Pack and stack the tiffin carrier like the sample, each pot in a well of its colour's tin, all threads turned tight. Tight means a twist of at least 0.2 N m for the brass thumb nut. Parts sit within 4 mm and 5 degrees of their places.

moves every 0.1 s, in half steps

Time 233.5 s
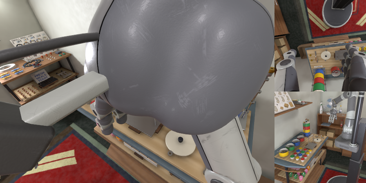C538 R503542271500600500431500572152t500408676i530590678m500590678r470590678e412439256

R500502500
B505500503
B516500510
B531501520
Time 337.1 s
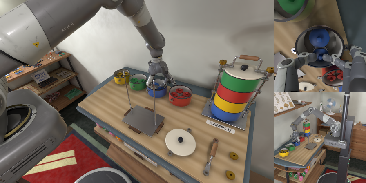C538 R520627416506599488592499539015t500479657i530596676m500517659r470595677e477496359

R500480500500498500500
R499458502501492502500
R496456507503472505500i500506497r500507496
R492466512504452507500i500518490r500517491e509478474
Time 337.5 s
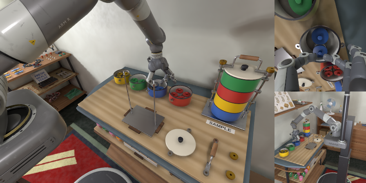C538 R520619416505599490587500549016t500479657i530596675m500518660r470596676e476491356

R492476514504444509500i500520488r500517490e516486473
R495484511504442509500i500519487r500516490e515492475
R495490509504442507500i500513491r500512491e515494477
R496492507505442505500i500509493r500512491
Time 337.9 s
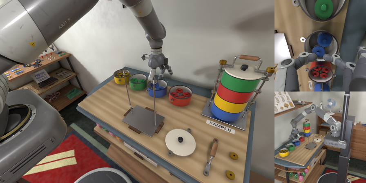C538 R518615419502600495557503582017t500479657i530619662m500518660r470616664e480490351

R496490507505444505500i500505496r500508493
R496492507505446505500i500503498r500505495
R496494507505458504500
R499496504504474501500
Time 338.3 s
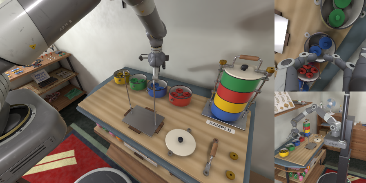C538 R517613421500600499524501597017t500479657i530625657m500518660r470623658e482490347

R499496502502486501500r500501499
hold
Ri500502498
hold
Rt500500501m500501501
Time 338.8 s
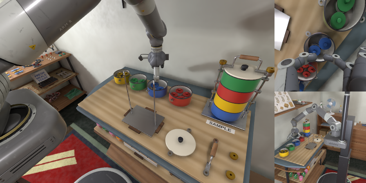C538 R517612421500600500515500599017t500479657i530623659m500518660r470624657e483489346

Rt500492509i500498502m500508507r500496504
Rt500473519i500487509m500530518r500485511
Rt500446520i500476515m500549519r500476516
Rt500443512i500478514m500557511r500473516
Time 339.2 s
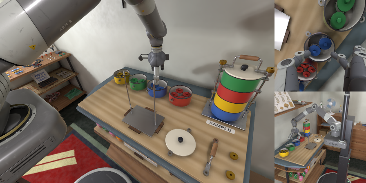C538 R517612421500600500515500599086t500445679i530605672m500555680r470607669e483489346

Rt500452501i500485508r500479512
Ri500489504
Rt500486496i500492503m500512497r500494503
Rt500495498
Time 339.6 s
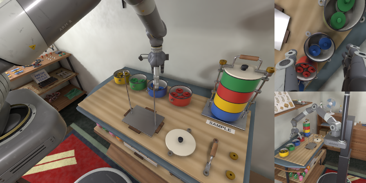C538 R517612421500600500515500599152t500409677i530591678m500587679r470591678e483489346

R500504500t500502499i500494501m500498499r500495500
R500512500500498500500t500510499i500488500m500495500r500489500
R501520498500494500500
R502524499500492500500t500503500i500497500m500496500r500496500
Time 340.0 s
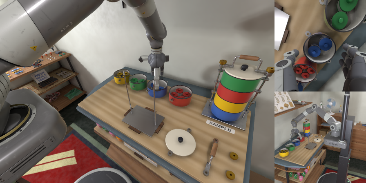C538 R517615421500600500512500599142t500418676i530580678m500583678r470580678e483491347

R502526499500494500500t500501500i500499500m500496500r500498500
R501536498500496500500t500502501i500498500m500498500r500498500
R499546498500496500500t500501500i500497500m500498500
R500550500t500509500i500490500m500491500r500490500
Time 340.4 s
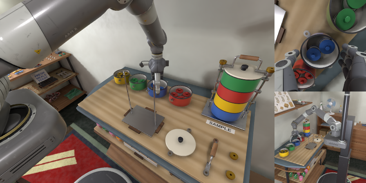C538 R517623420500600500508500600138t500418677i530578678m500579679r470578679e485495348

R500544500t500510500i500489500m500489500r500489500
R500526500t500510499i500489499m500489499r500489499
Rt500502500i500497500m500501500r500497500
Rt500504502m500497501
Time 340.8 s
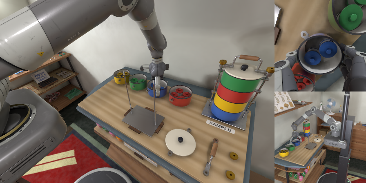C538 R517628420500600500508500600127t500424676i530568678m500574678r470567678e485499349

R500502500t500512503i500497501m500492502r500497501
Rt500520503i500492501m500488502r500492501
hold
Rt500522501i500488500m500482501r500489500
hold
Rm500481501
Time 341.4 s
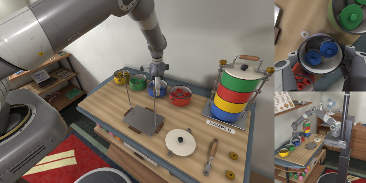C538 R517628420500600500508500600123t500426676i530566678m500573678r470566678e485499349

hold
R498500499
R498490493500506500500
R495476480500514500500e498468479
R488454455500532500500e492438462
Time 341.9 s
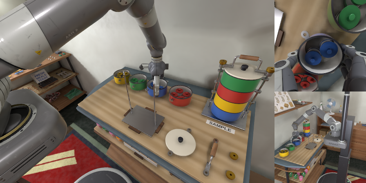C538 R516624417500600500517500599123t500427676i530567678m500573678r470566678e485496347

R481432434500548500500e480410451
R478418421500554500500
R477414417499554502500
R477410419499552502500
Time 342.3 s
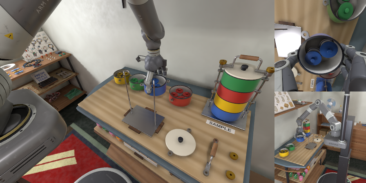C538 R512608402501600501551499586123t500427676i530567678m500573678r470566678e479475335

R475406425498550501500
R473402432498550501500
R472400438498550501500
R466402437499548504500
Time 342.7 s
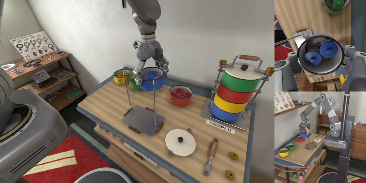C538 R506587387501600501580499560123t500427676i530567678m500573678r470566678e463455323

R463408432499546502500
R455420423498538501500
R449436422498526501500
R456462434499514502500
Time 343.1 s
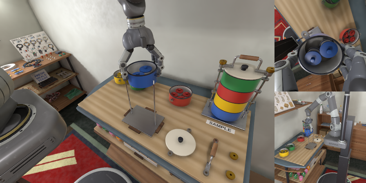C538 R495568369502600501594498534123t500427676i530567678m500573678r470566678e442442312

R468482450499506502500
R484494475
hold
hold
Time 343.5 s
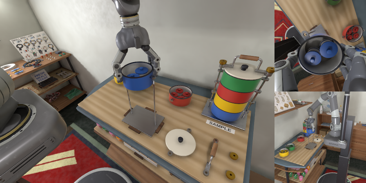C538 R491566364501600501595499532123t500427676i530567678m500573678r470566678e434439309

hold
R501504498499500502500
R499510498499500504500
R501512498
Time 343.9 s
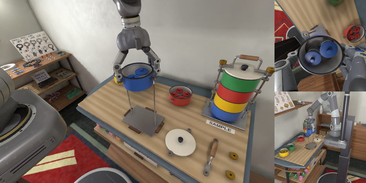C538 R491568364499600500595501532123t500427676i530567678m500573678r470566678e435439309

R501512498
R498510499
R498510499
R500506500
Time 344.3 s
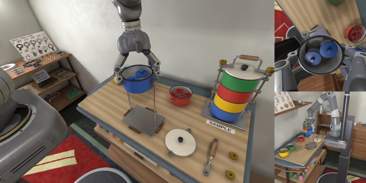C538 R491570364499600500595501532123t500427676i530567678m500573678r470566678e437440310

hold
R500500500
hold
R500504500
R500526500e517504499
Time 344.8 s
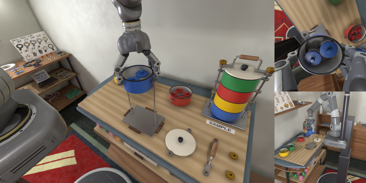C538 R491570364499600500595501532123t500427676i530567678m500573678r470566678e438440310

R500554500e536512504
R500580500
R500596500
R500600500
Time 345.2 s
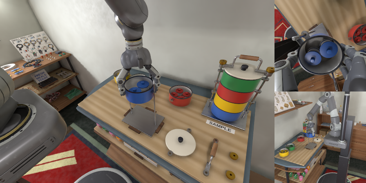C538 R491587364498600500595502532123t500427676i530567678m500573678r470566678e450445313

R500600500
R498600499
R498600499
R498594499
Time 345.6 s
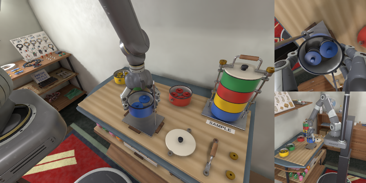C538 R491609364498600500595502532123t500427676i530567678m500573678r470566678e464456323

R500586500
R500562500
R500536500
R500520500
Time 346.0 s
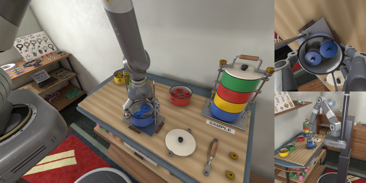C538 R491624364498600500595501532123t500427676i530567678m500573678r470566678e471465331

R499516498501500498500
R498510499
hold
R500502500
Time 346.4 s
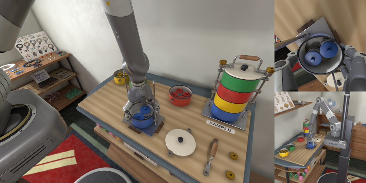C538 R491626364500600500595500532123t500427676i530567678m500573678r470566678e472466333

hold
Rt500516502i500492501m500486502r500493501
Rt500505501i500497500m500495501r500498500
Rt500499500i500501500m500501500r500501500
Rt500498500i500502500m500502500r500502500
Rt500497500i500503500m500503500r500503500
Rt500496500i500504500m500504500r500504500
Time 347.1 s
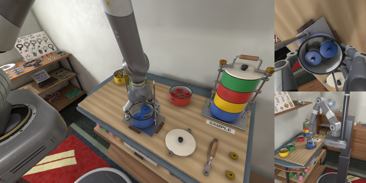C538 R491626364500600500595500532130t500423676i530570678m500577678r470569678e471466333

Rt500492500i500511500m500507500r500511500
Rt500494500m500504500
Rt500498500i500507500m500500501
Ri500502500
Rm500498500
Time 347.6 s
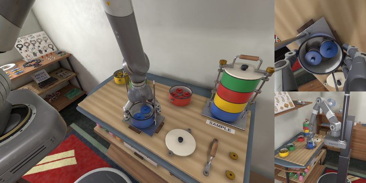C538 R491626364499600500595501532138t500418676i530580678m500579678r470579678e472466333

Rm500499500
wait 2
R500476500e491478473
R500450500
R505442504500498500500
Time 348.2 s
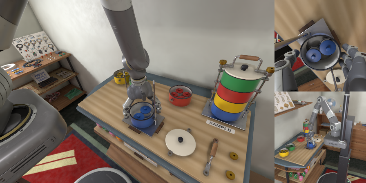C538 R491620364500600500595500532138t500418676i530580678m500579678r470579678e470462329

R514450516500496500500
R533466545500492500500
R549478572500488500500
R545482593499488502500
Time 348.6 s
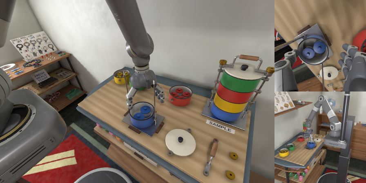C538 R497611370500600500593500537138t500418676i530580678m500579678r470579678e469461327

R529480606500490500500
R507482610501492498500
R486486610
R471490610500498500500e490522551
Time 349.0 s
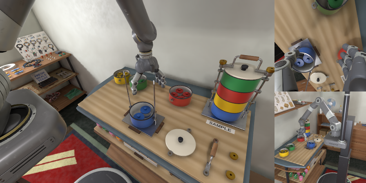C538 R501606397499600500590501543138t500418676i530580678m500579678r470579678e469466338

R463494610e488524551
R456500606
R449506602
R440512597
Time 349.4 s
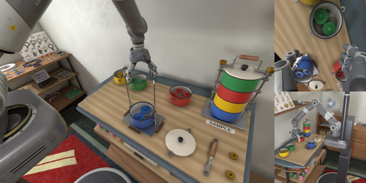C538 R493605418499600499590501544138t500418676i530580678m500579678r470579678e466474351

R433516591502500499500
R428520588
R426520585
R426520585501498498500e467538553
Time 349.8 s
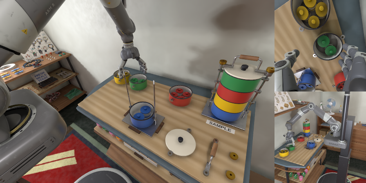C538 R476609442500600500590501544138t500418676i530580678m500579678r470579678e459482365

R425522583e465542552
R426522581502498501500
R429520578
R444516561502498501500
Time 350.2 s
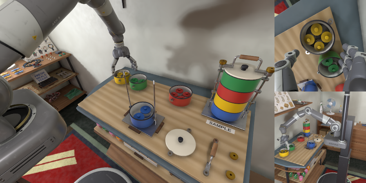C538 R460614460500600499589501545138t500418676i530580678m500579678r470579678e450493378

R462512541
R484508520
R496504505
hold
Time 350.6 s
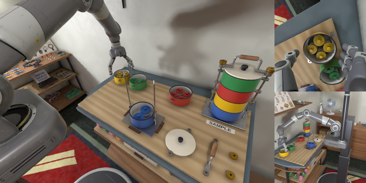C538 R455615466500600500589500545138t500418676i530580678m500579678r470579678e447497381

hold
hold
hold
R500518500
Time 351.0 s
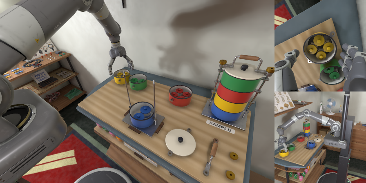C538 R455615466500600500589500545138t500418676i530580678m500579678r470579678e447497381

R500534500500498500500
R500544500
R502544501t500504500i500496500m500496500r500496500
R500540500t500512500i500488500m500488500r500489500
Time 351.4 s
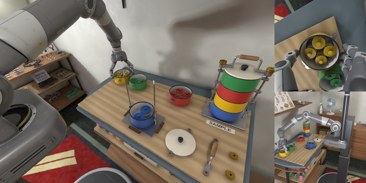C538 R455623466500600500589501546137t500419676i530579678m500579678r470578678e447502383

R500532500m500488500r500489500
R500518500t500505500i500488500m500488500r500489500
Rt500500501i500501500m500499500r500501500
Rt500509503i500499501m500495502r500499501
